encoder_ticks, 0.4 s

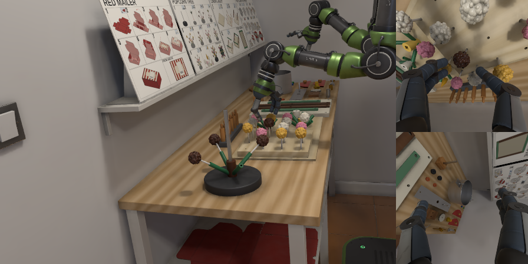R joints 37 -3 129 0 -107 0, 458 -507 308, 68 -52 -52, 41 -31 86, 126, tips 0 -75 146, 12 74 147, -12 74 147. L joints -12 -1 105 -19 -81 -112, 496 125 130, 4 -32 -95, 61 76 -23, 52, tips 0 35 145, 12 -34 147, -12 -34 147. Torso joints 799. Base. Camera 191 1496 507, 38 -88 -29, -92 -36 -12
2470,2013,3517,2048,831,2052,126,0,-75,146,12,74,147,-12,74,147,1910,2032,3242,1829,1124,778,52,0,35,145,12,-34,147,-12,-34,147,799,0,0,2048

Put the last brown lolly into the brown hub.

2471,2013,3517,2048,832,2051,126,0,-75,146,12,74,147,-12,74,147,1908,2031,3234,1830,1133,784,52,0,36,145,12,-34,147,-12,-34,147,799,0,0,2048
